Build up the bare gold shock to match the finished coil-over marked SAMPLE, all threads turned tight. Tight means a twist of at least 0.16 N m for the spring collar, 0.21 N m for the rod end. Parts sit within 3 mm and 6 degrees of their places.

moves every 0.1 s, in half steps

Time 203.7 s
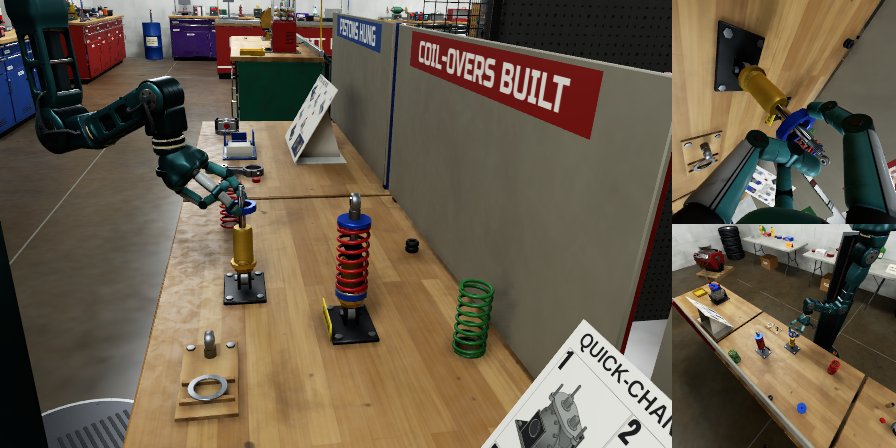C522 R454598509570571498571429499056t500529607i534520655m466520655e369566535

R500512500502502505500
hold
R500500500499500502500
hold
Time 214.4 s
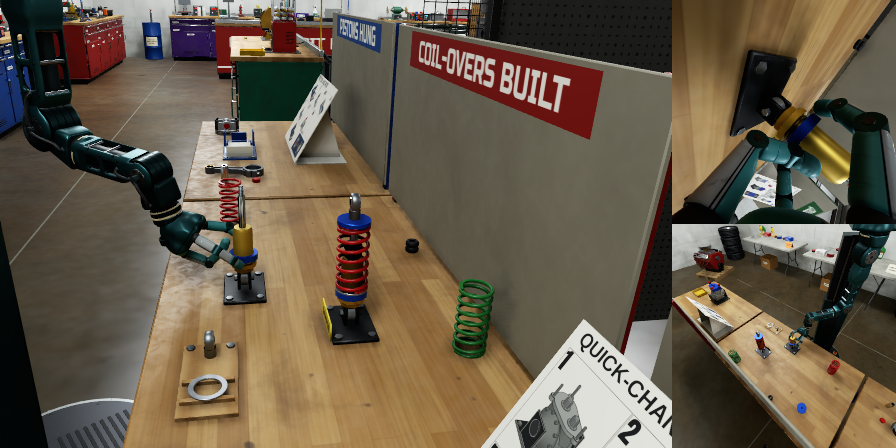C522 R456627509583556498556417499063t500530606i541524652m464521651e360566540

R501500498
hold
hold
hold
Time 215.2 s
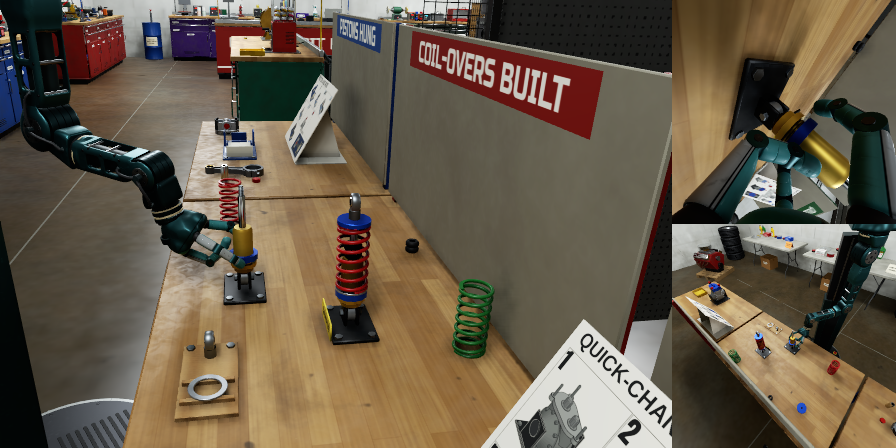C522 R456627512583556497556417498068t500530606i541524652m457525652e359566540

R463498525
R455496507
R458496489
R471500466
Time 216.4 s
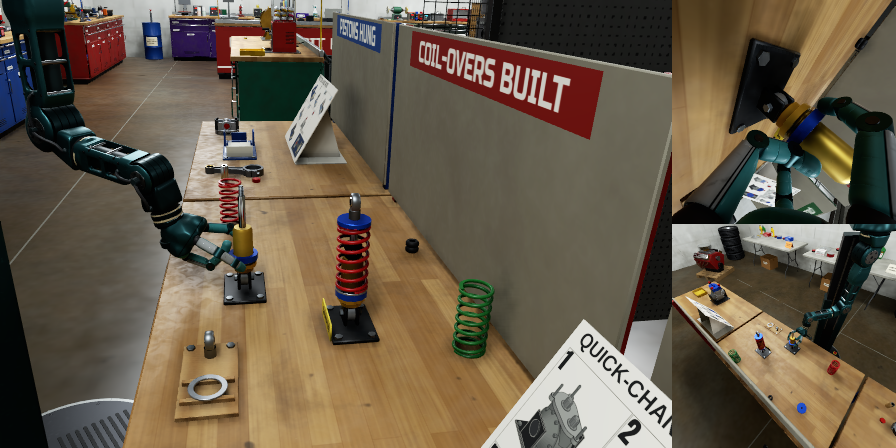C522 R457627507583556498556417500065t500530605i544525652m464521651e362566539

R490498547
R471498541t500500502
R456500530
R450498507
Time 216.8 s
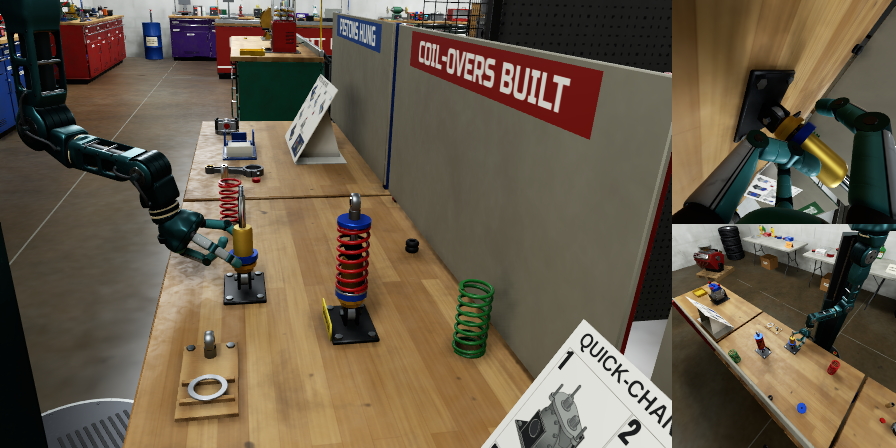C522 R452627513583556497556417498072t500529607i543525652m453527652e356566541

R457496488t500500499
R471498466m508495499
R492500452
R516502450
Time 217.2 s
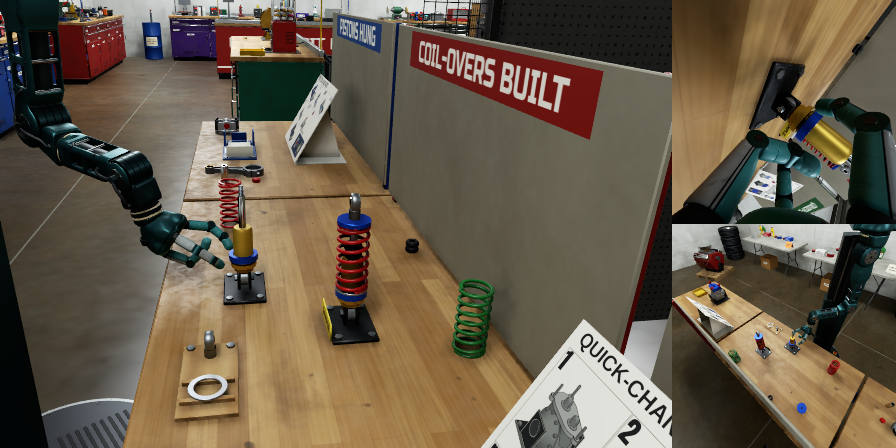C522 R446627508583556498555417499064t500530606i543525652m464521651e355565544

R533502461
R544500483
R551496498
R549494515
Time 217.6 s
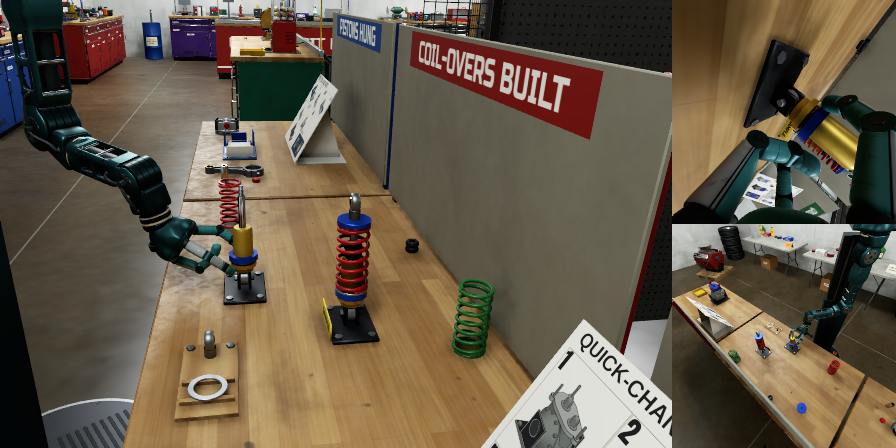C522 R453628505583556500556417500069t500529606i550529652m464521651e361566539

R537496527
R512502541i496498500
R490500547
R471498541t500499503
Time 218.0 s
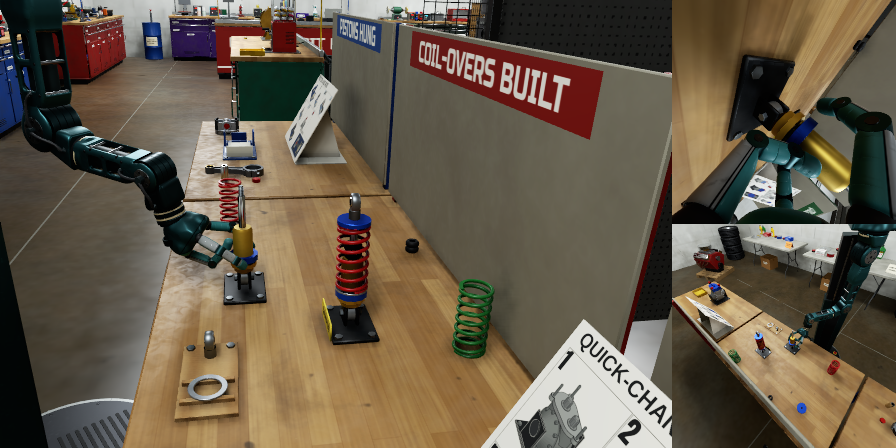C522 R457627511583556497556417499069t500530606i544526652m459524652e360566540

R457498529
R450496507t500500501
R456496489t500501499
R470500467
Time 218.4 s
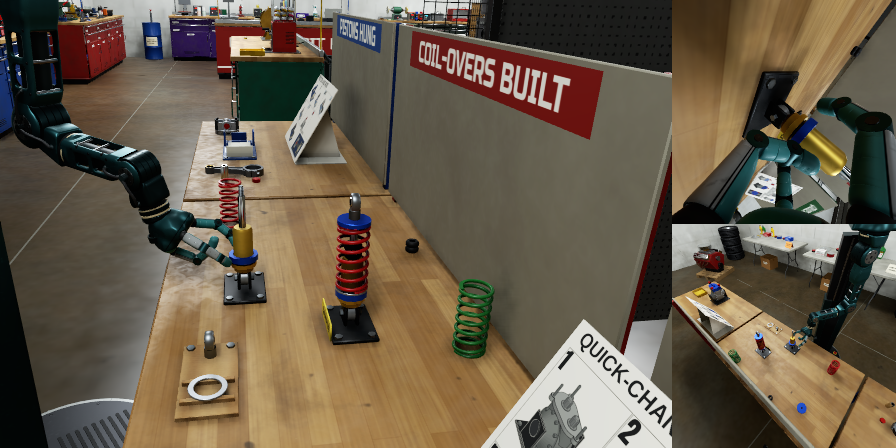C522 R448627513583556498556417498067t500529608i545526652m462522651e353565543

R490500451
R516500450
R534500459
R545502481
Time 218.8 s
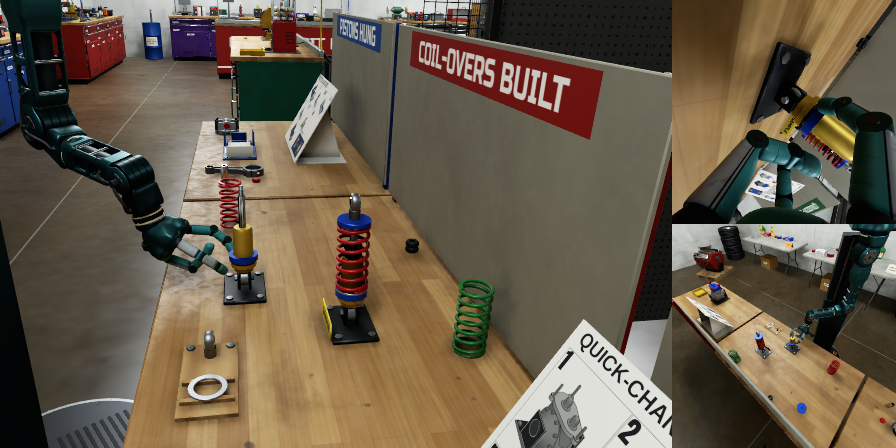C522 R449627504583556499556417499068t500530607i548528652m464521651e358566541

R550498500
R548494517
R536496529i494497501
R509502542i497498501
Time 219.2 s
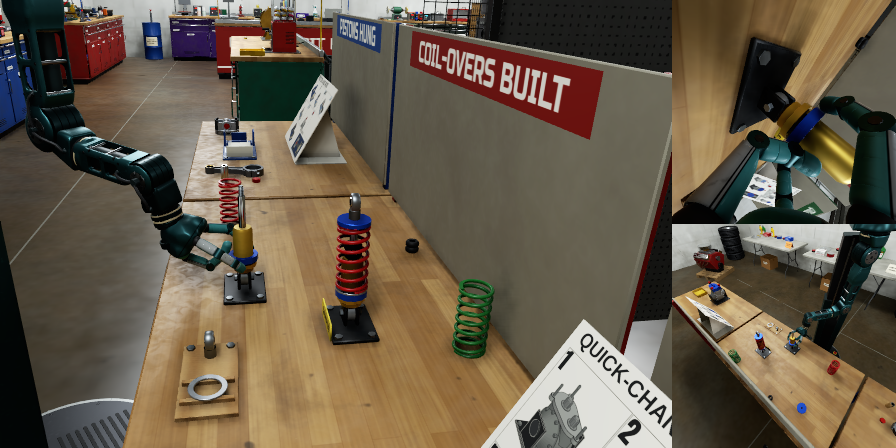C522 R457627507583556498556417500067t500530605i547527652m464521651e362566539

R489500549t500499501
R471500541t500499502
R457500529t500499501
R450496507
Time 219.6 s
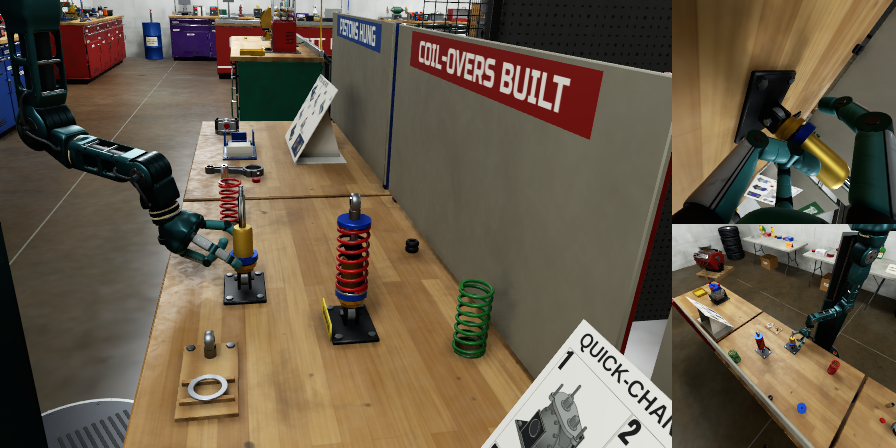C522 R452628513583556497556417498075t500529607i546527652m453527652e356566541

R454496488t500500499
R471500466m508495499
R490500451
R516500450
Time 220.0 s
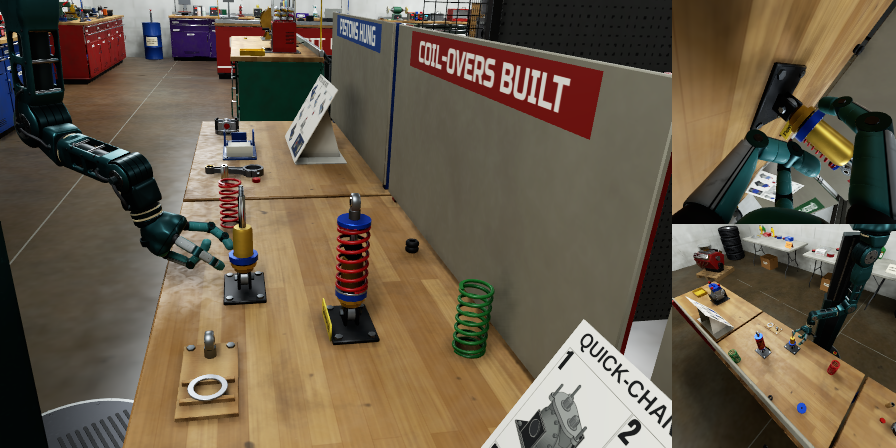C522 R446627508583556498556417499066t500529606i546527652m464521651e355565544

R534500459
R545502481
R550498500
R548496517
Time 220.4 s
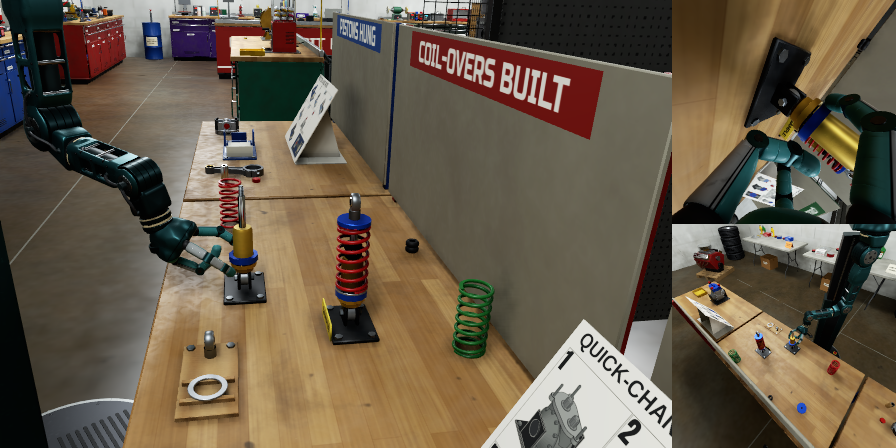C522 R453628505583556499556417500071t500529606i553531652m465520651e361566539

R535496531i495497500
R510500544i498499500
R489498549t500500501
R471500541t500501502
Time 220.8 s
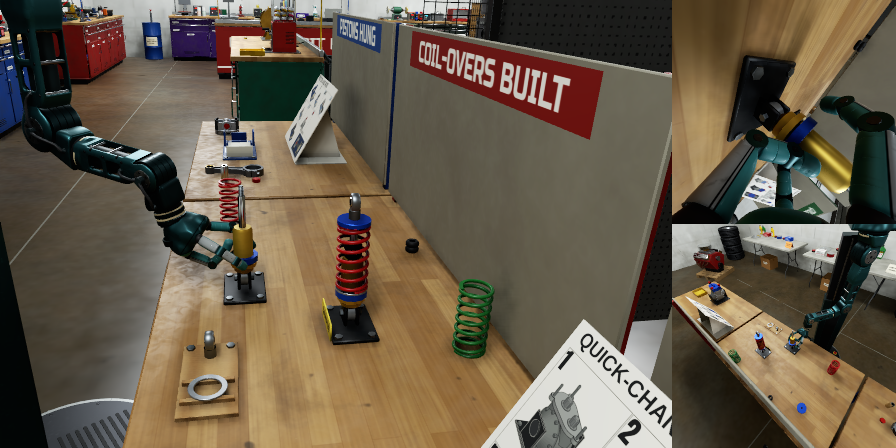C522 R457628511583556497556417499071t500529606i548528652m459524652e360566540

R455500528
R450498507t500501500
R454496488t500500499
R470498467
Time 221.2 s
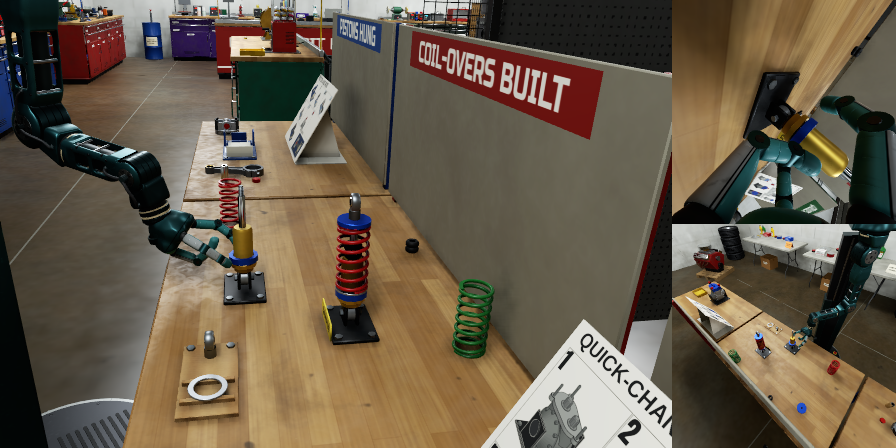C522 R448628512583556498556417499070t500530607i548528652m462522651e353565543

R490500451
R516502450
R534502459
R545500481
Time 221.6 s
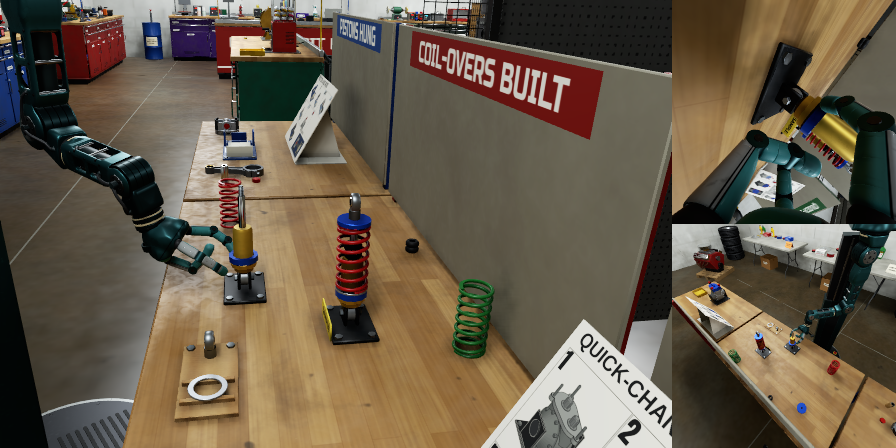C522 R449628504583556499556417499069t500530607i550529652m465520651e359566541

R547498501
R538496518
R520496529i496498501
R503500527
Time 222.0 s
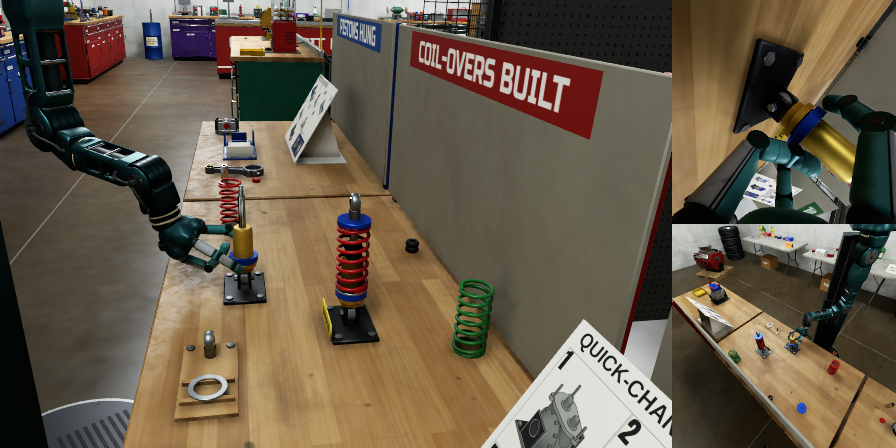C522 R456628507583556498556417500069t500530607i550529652m465520651e362566539

hold
hold
hold
hold
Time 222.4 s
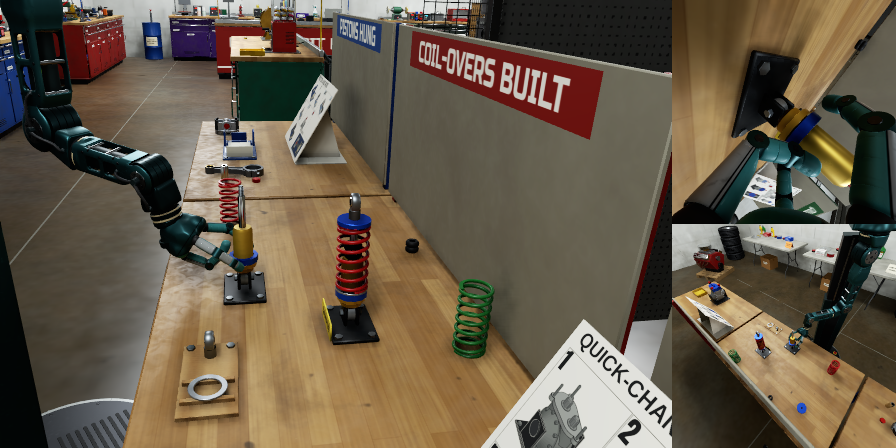C522 R456628509583556498556417499069t500530607i550529653m465520651e361566539

hold
R501500519
R498500538
R480500537
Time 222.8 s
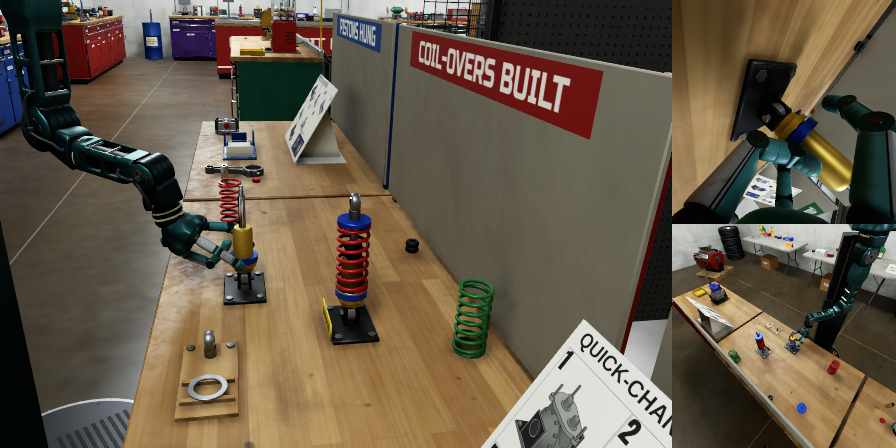C522 R456628511583556497556417498074t500530606i550529653m458524652e359566540

R463498525m507496499
R453496506
R457496488
R471500466
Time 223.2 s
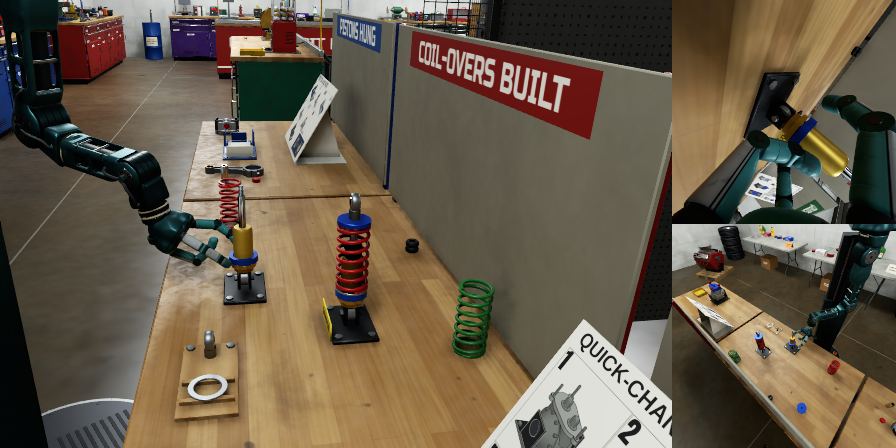C522 R448628512583556498556417498071t500530607i550529653m463521651e353565544

R493500450
R516500450
R534500459
R545500481
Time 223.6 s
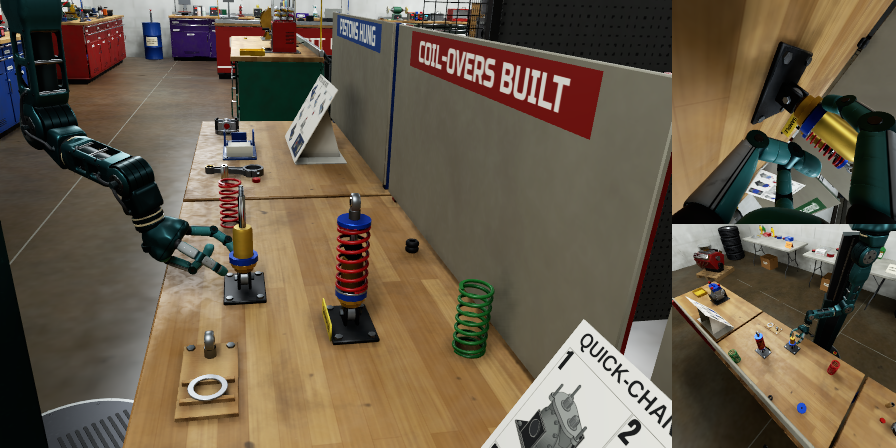C522 R449628503583556499556417499070t500530606i552530652m465520651e359566541

R548500504
R546496521
R534498534i496498501
R510502544
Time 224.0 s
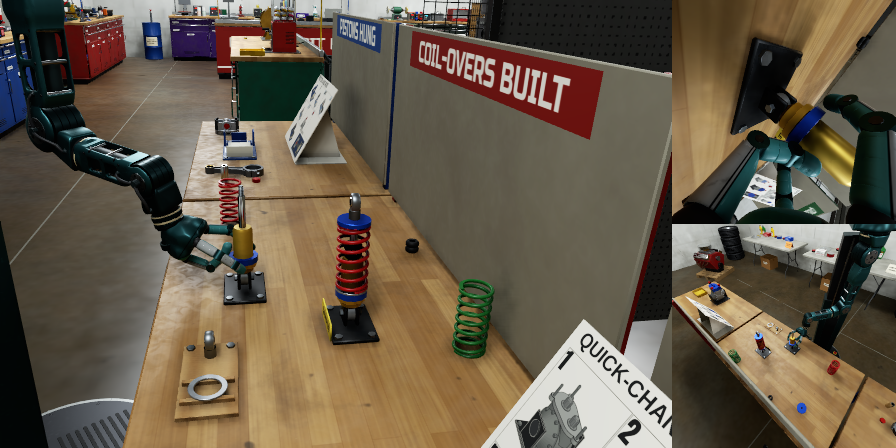C522 R457628507583556498556417499070t500530605i551530653m465520651e362566538

R490498547t500499502
R472500539t500499503
R457500529t500499501
R450496507
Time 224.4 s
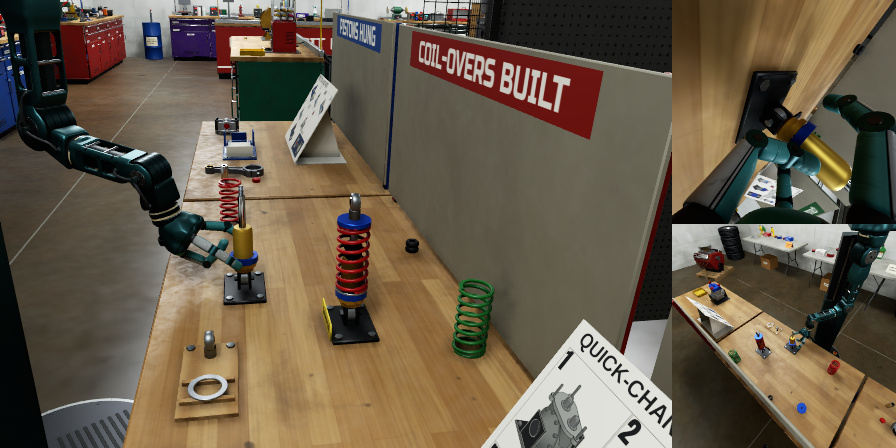C522 R453628513583556497556417498078t500529608i551530653m454527653e356566541

R454496488t500500499
R471498466m508495499
R490502451
R516502450
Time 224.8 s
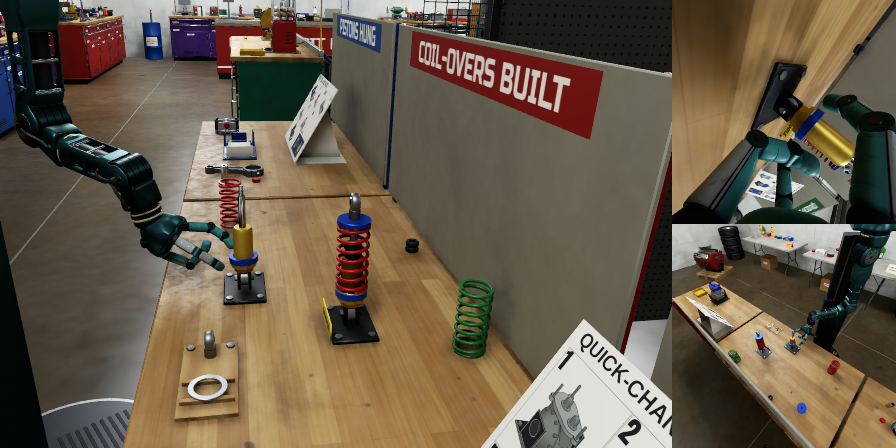C522 R446628508583555498555417499069t500529607i551530653m465520651e355565544

R533502461
R546498482
R548498504
R546496521
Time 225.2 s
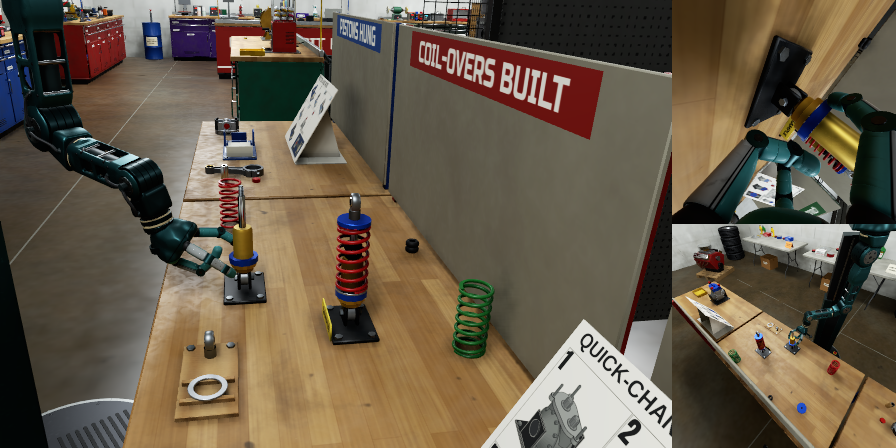C522 R454628504583556499556417500072t500529607i555532653m465520651e362566539

R532498533i497498501
R507500545
R490498547t500500501
R472500539t500501502
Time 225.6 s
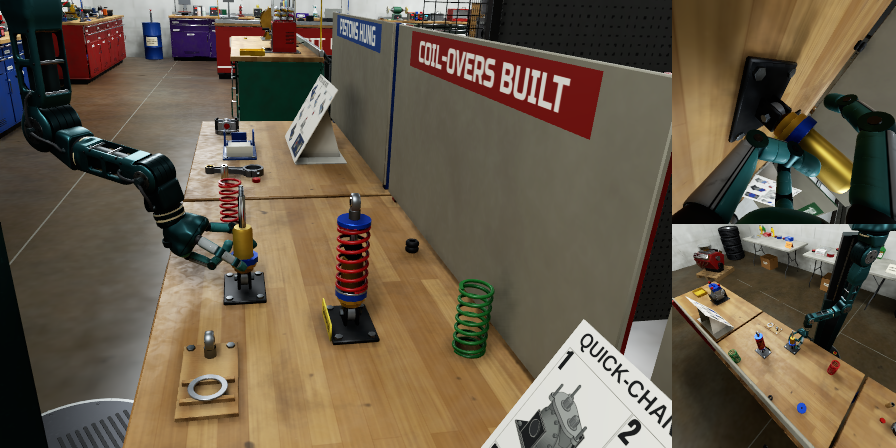C522 R456628511583556497556417499075t500529607i552530653m459523652e360566540

R458500527t500500501
R450498507t500500499
R454498488t500500499
R468498467
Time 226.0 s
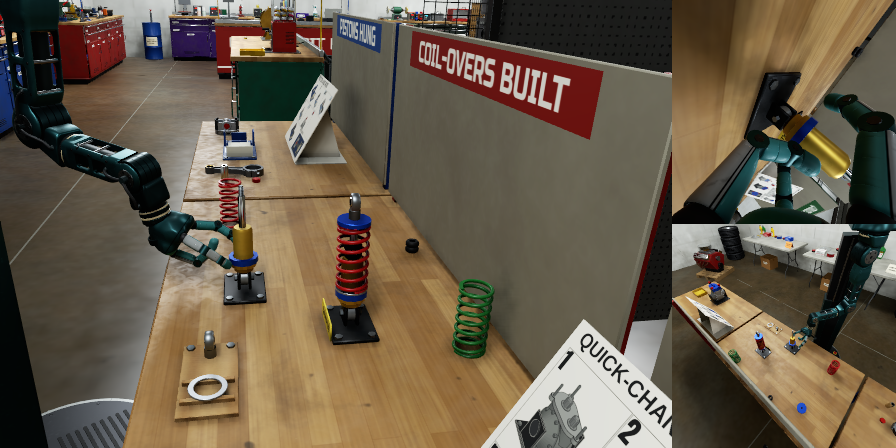C522 R448628512583556498556417499072t500529607i552530653m463521651e353565543

R489500453
R516500450
R534502459
R545500481
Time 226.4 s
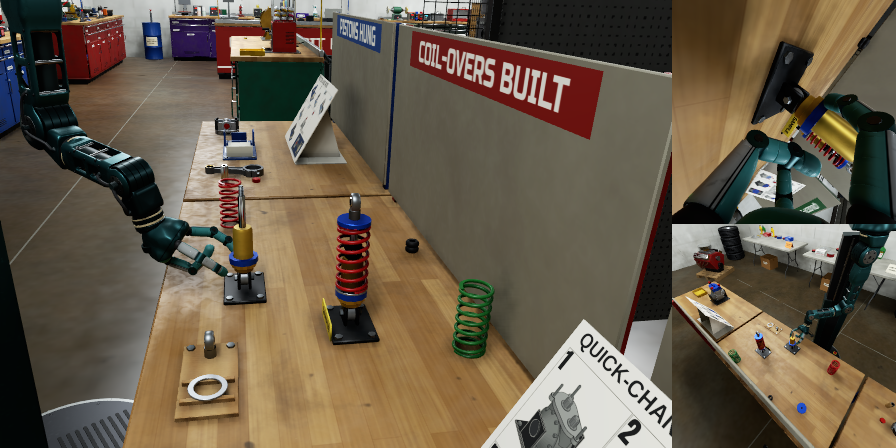C522 R449628503583556499556417499071t500530607i553531653m465520651e359566541

R546498503
R539496521
R519498531i496498501
R503502527
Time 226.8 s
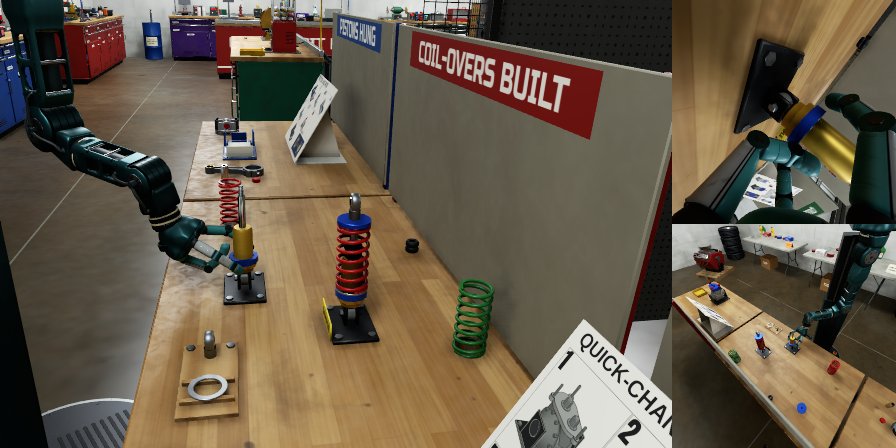C522 R456628507583556498556417499071t500530607i553531653m465520651e362566539

hold
hold
hold
hold
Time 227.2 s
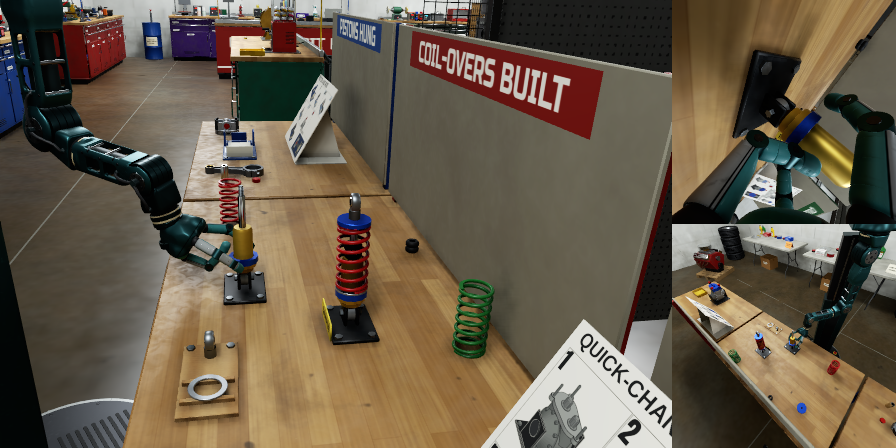C522 R456628508583556498556417499071t500530607i553530654m465520651e361566539

hold
R500490500500500516500
R497482501501500528500
R498484499501500523500
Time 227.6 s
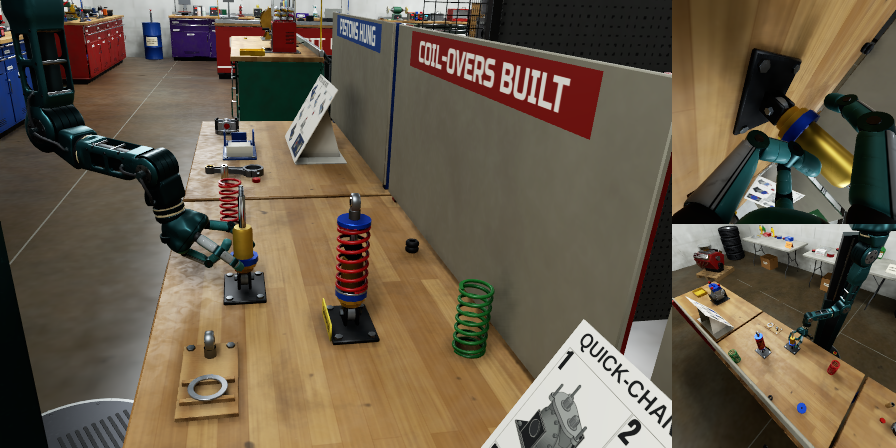C522 R455626508577563498563423499071t500530607i553530654m465520651e363566538

R500494500
hold
hold
hold
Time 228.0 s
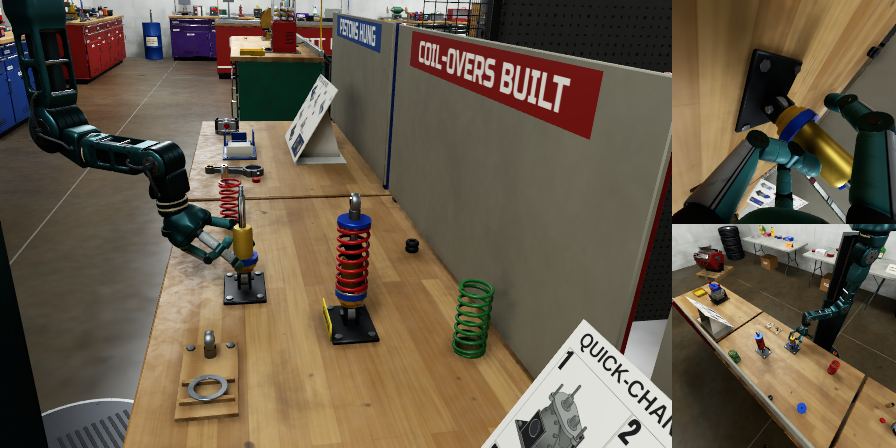C522 R455626509574567498567426499071t500530607i553530654m465520651e365566537

hold
hold
R498500499
hold
hold
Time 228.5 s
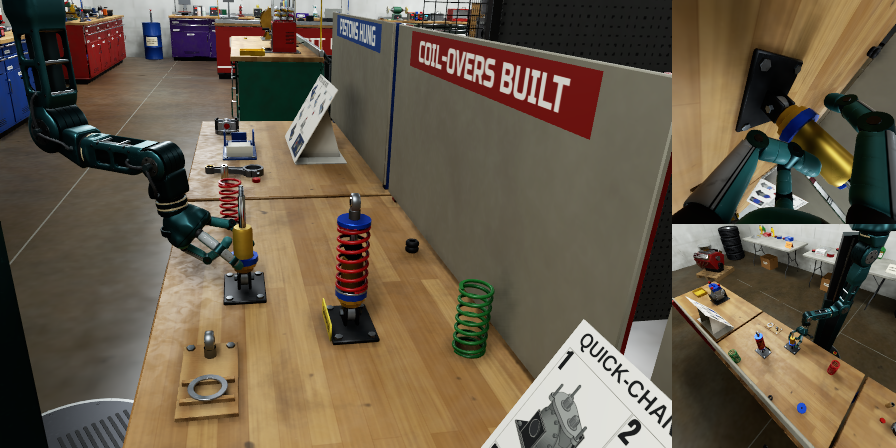C522 R455626508574567498567426499071t500530607i553530654m465520651e365566537

hold
Ri488493500m509495501
Ri485491500m507496502
Ri486492500m507496502
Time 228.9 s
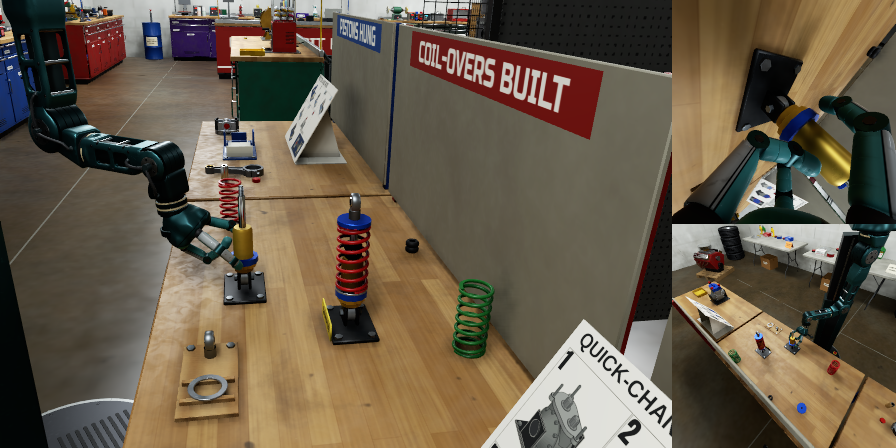C522 R455626508575567498567425499061t500530607i544525654m469518652e365566537

Ri488493500m507496502
Ri488493500
R501500503i488493499m509495500
Rm510494499
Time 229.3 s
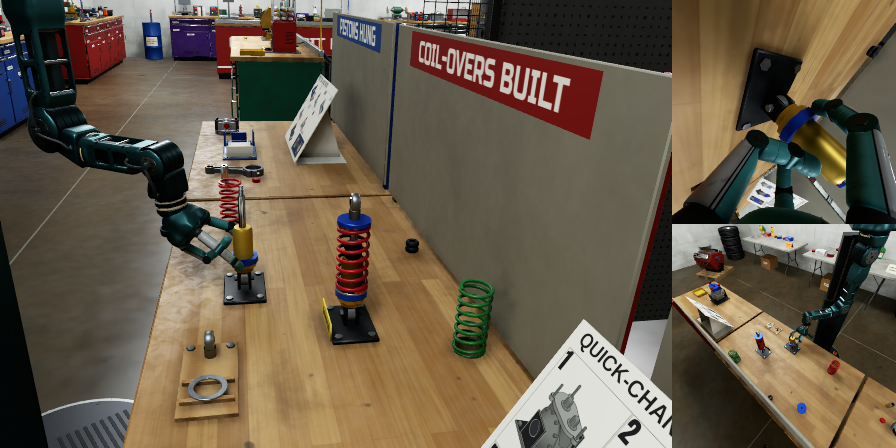C522 R455625508575567498566425499057t500530607i539523655m470517655e364566537

R502502501
hold
hold
R502502505500512500500
R502502508500526500500
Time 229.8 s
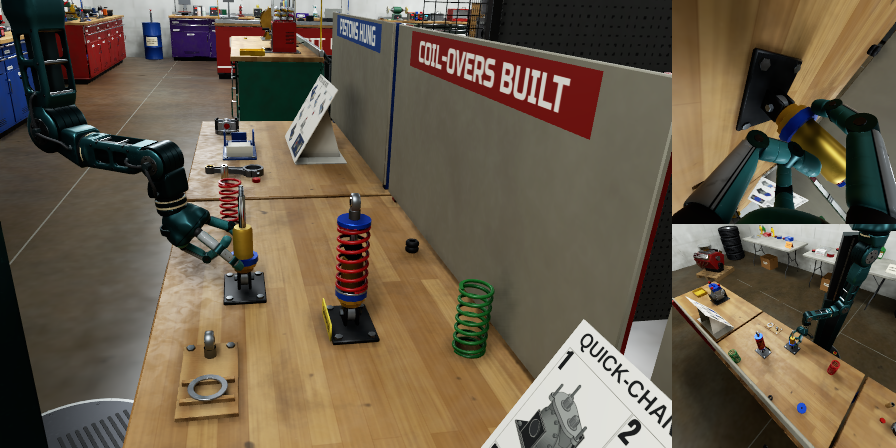C522 R455625509575566496566425497057t500530607i539523655m470517656e364566538

R503502511500536500500
R504502509502538501500
R504502509502538501500
R505502507502536501500
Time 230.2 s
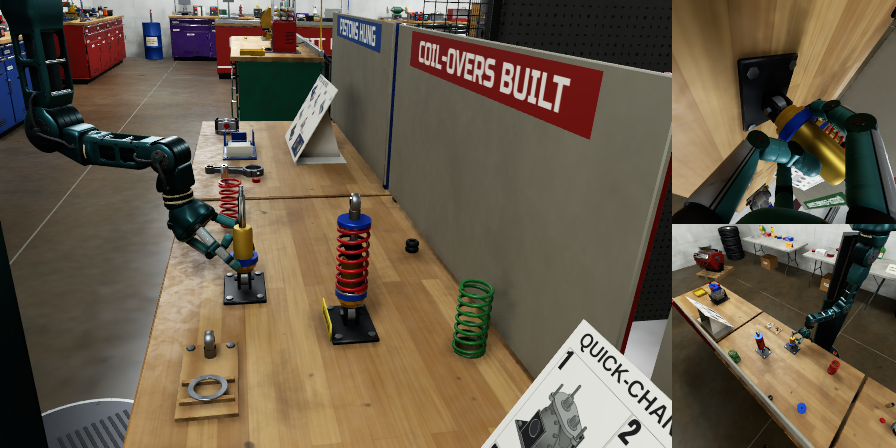C522 R455625510571566477563425480056t500530607i537521654m468518657e362566538

R500500500500500500500
hold
hold
hold
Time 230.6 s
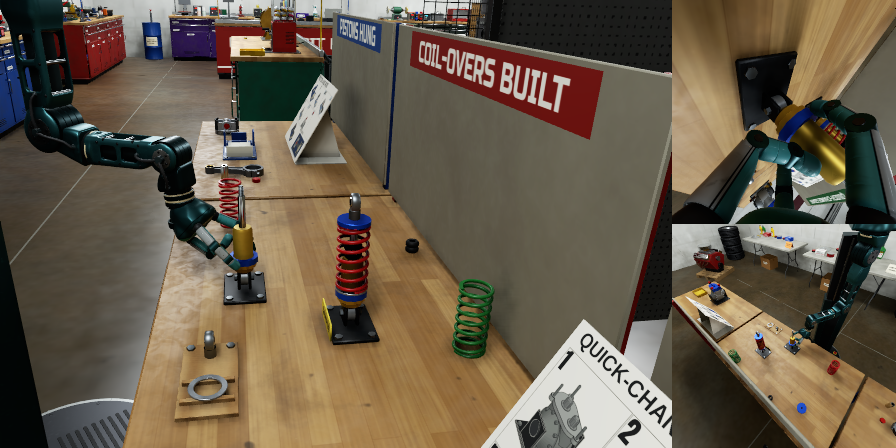C522 R455625510571566477563425480056t500530607i538522655m469518657e362566538

hold
Ri496497500m506496499
Ri514508500m486508501
Ri516509500m484509501
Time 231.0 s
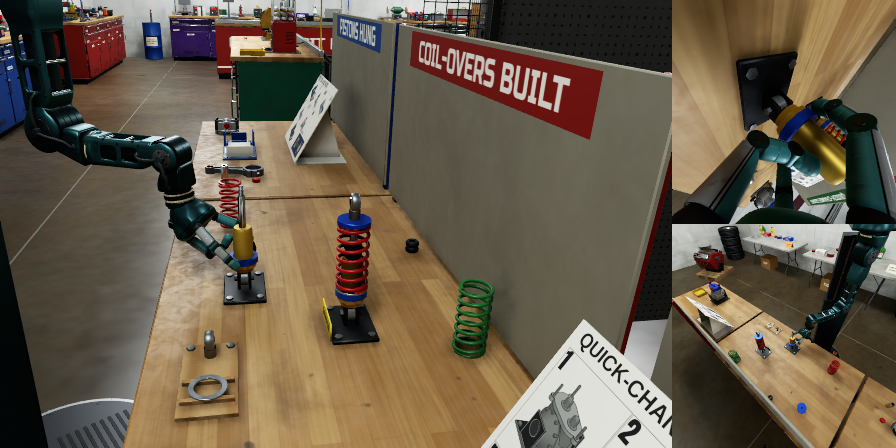C522 R455625510571567477563425480064t500530607i543525655m464521658e362566538

Ri516509500m484509501
Ri505503498m492505498
Ri498499498m494503497
R501500498m494503497
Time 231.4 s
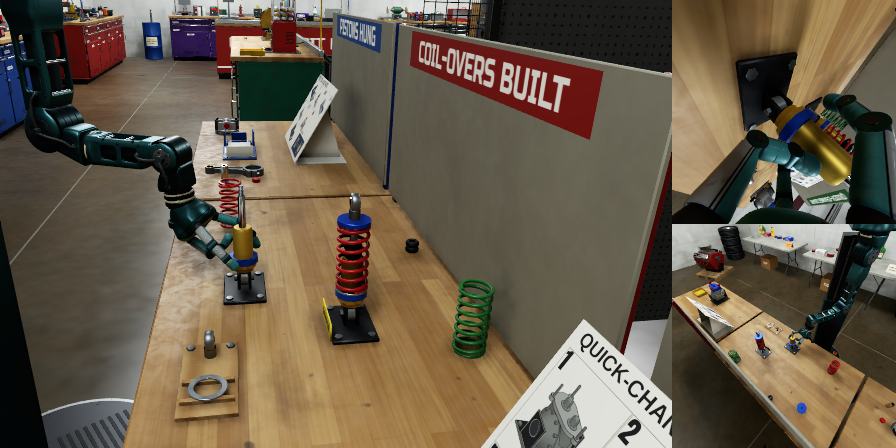C522 R455625510571566477563425480080t500530607i551529654m451528656e362566538

Ri497498499m497502497
Ri498499499m500500498
Rm502499498
Rm502499499
Rm501499499
hold
R496498503
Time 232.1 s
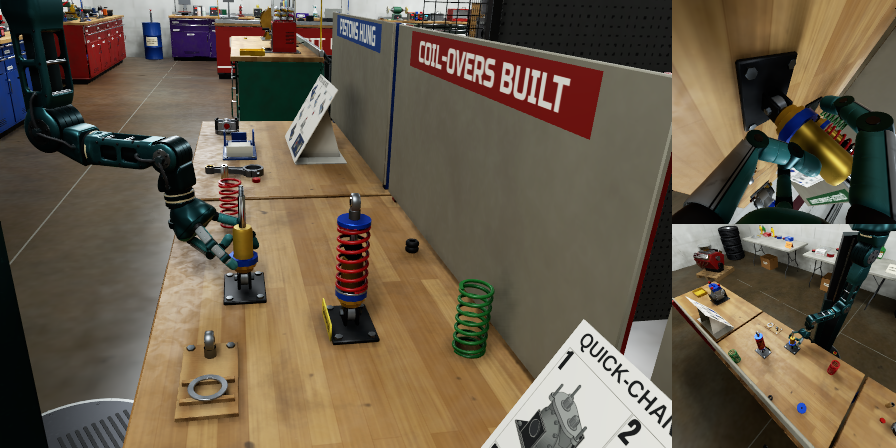C522 R455625510571566477563425480078t500530607i548528653m452528653e362566538

R480494507
R458488514
R442484514500498504500
R441478504500494509500
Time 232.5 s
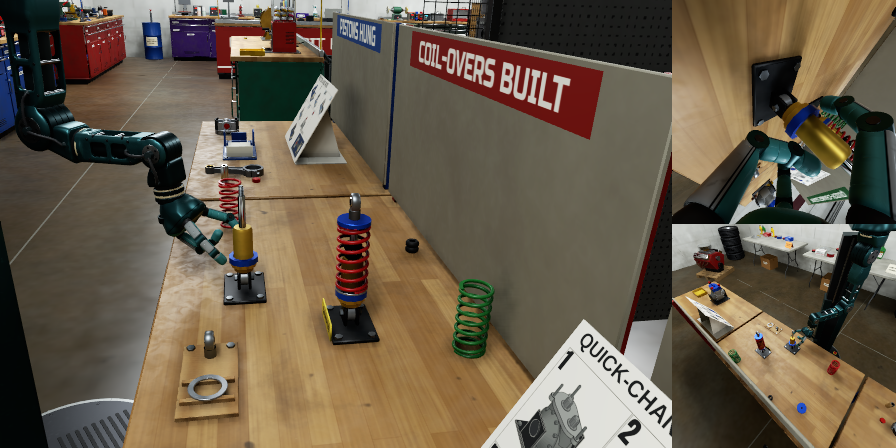C522 R448623512570567478564426480078t500530607i548528653m452528653e355566540

R448472467496490516500
R461466426493486521500
R478464394493486521500
R491464379493488517500
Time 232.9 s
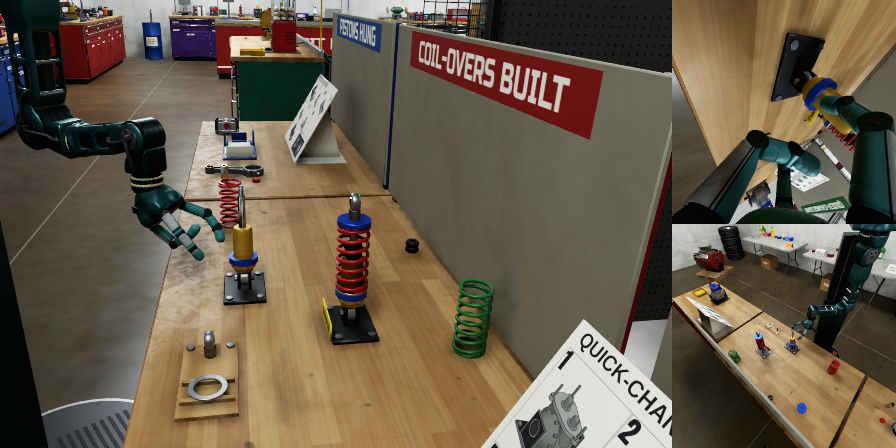C522 R439617500564575481574434489078t500530607i548528653m452528653e358566541

R503468374493492512500
R510468373496496507500
R513470373498496504500
R515470373500496500500
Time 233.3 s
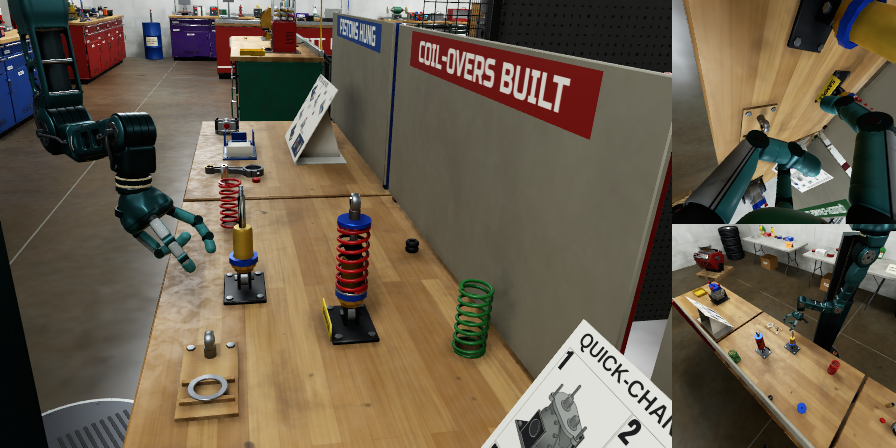C522 R441611474561578483578438495078t500530607i548528653m452528653e373565529

R517470374504494497500
R517468374506494494500
R517468374507492492500
R516468379508492490500
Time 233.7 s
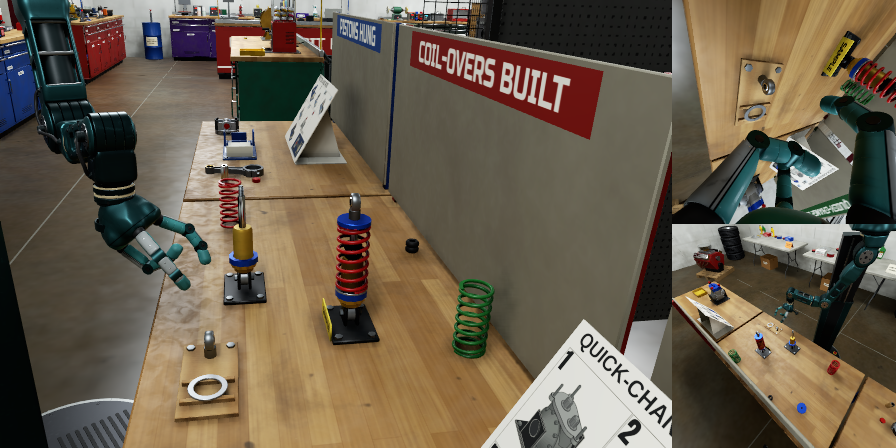C522 R444604449564576489576435496078t500530607i548528653m452528653e384558508

R513470389507492488500
R510474403506494489500
R506480430504496493500
R505486457502498496500
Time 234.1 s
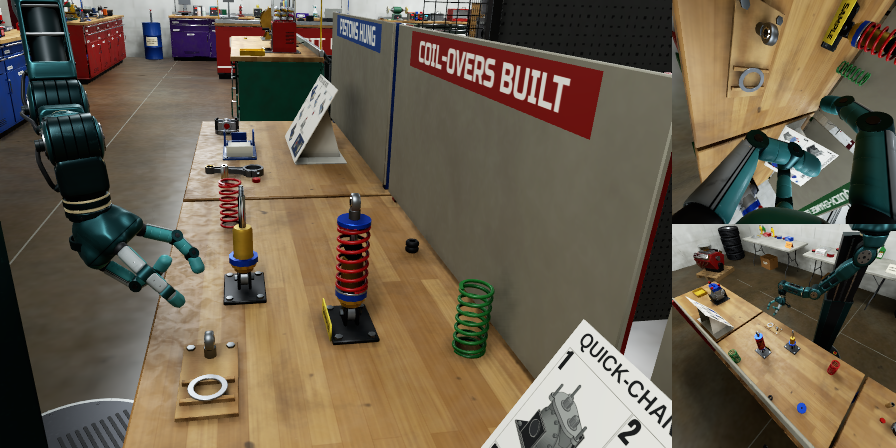C522 R447599429570571496571430496078t500530607i548528653m452528653e389546489

R503494481
hold
hold
hold
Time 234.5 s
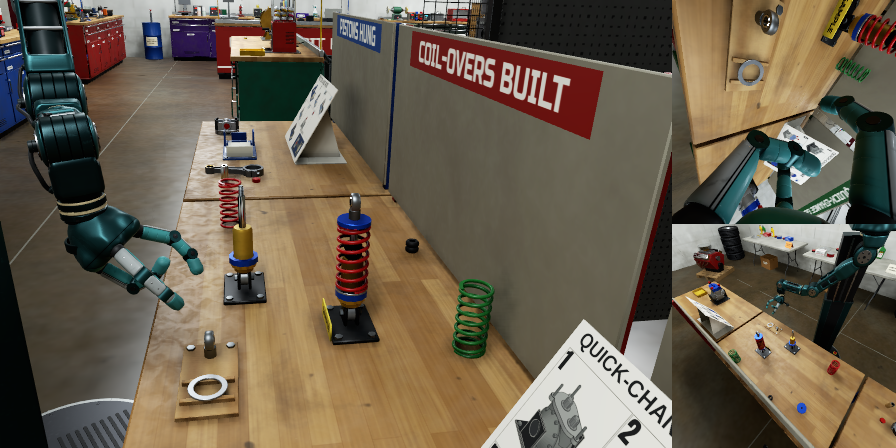C522 R448598426570571497571430496078t500530607i548528653m452528653e389543486

R500508500e499508502
R500522500e500522500
R500538500e500538500
R500548500e500546500
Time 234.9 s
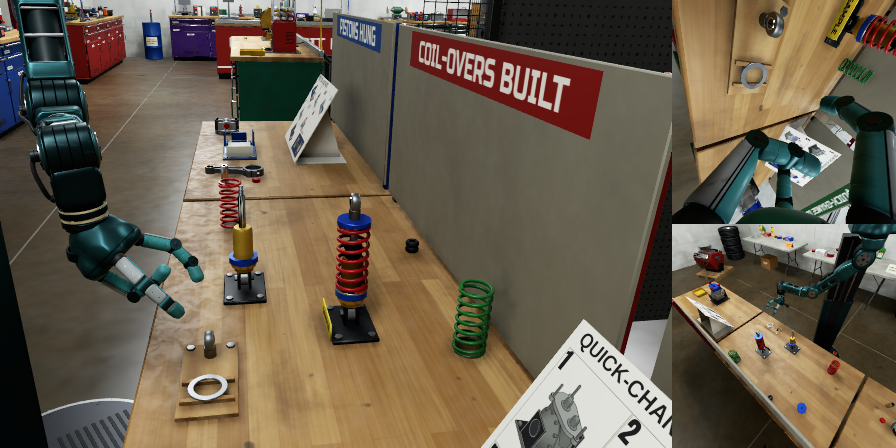C522 R447602426570571497571430496078t500530607i548528653m452528653e389547486

R500556500e500546500
R500552500e500544500
R499548502e500544500
R500542500e500544500
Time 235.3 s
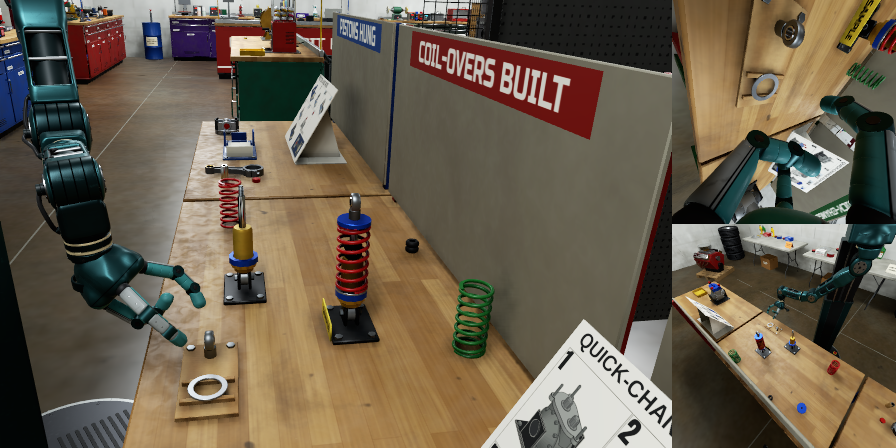C522 R448613426570571497571430496078t500530607i548528653m452528653e389557486

R500544500e500544500
R500540500e500544500
R500542500e500544500
R500544500e500544500
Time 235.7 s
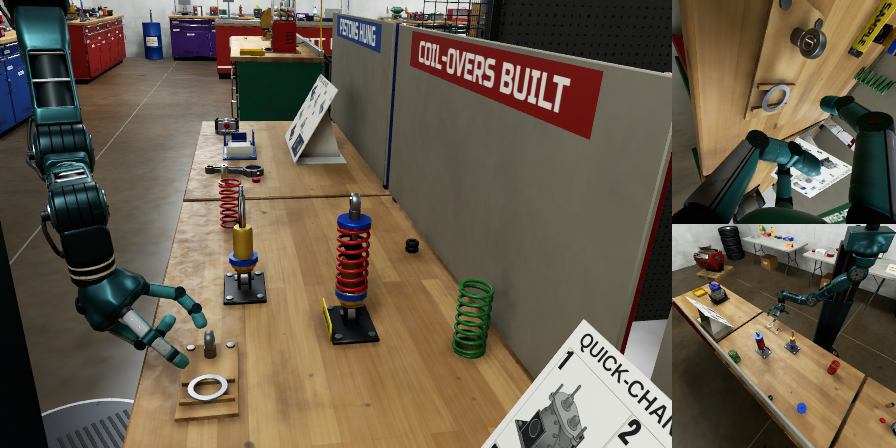C522 R448622426570571496571430497078t500530607i548528653m452528653e390566486

R500542500e500544500
R500530500e499544502
R500516500e499530502
hold
